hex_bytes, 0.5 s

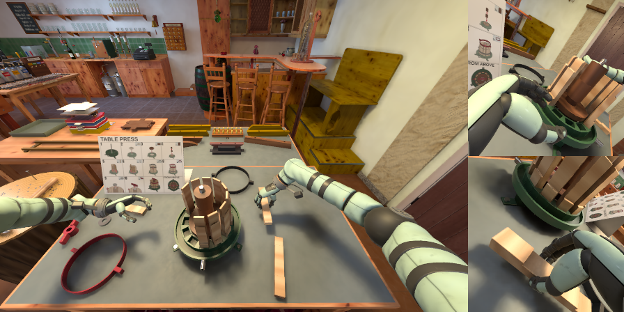R 133 578 391, 3 99 -12, -100 3 -1, 25, tips 13 20 104, 19 58 105, 5 58 105. L -321 488 302, 85 22 -48, -49 -1 -87, 42, tips 13 -12 104, 20 -66 105, 5 -67 106. Base. Head 0 32. Camera 630, 0 62 79, 100 0 0

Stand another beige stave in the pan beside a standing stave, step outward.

A219E134C8EE431816E0480C83E7E07FF7EA7F97F97F27F38037FF804800800800786800800800800800800800800800800800800800800
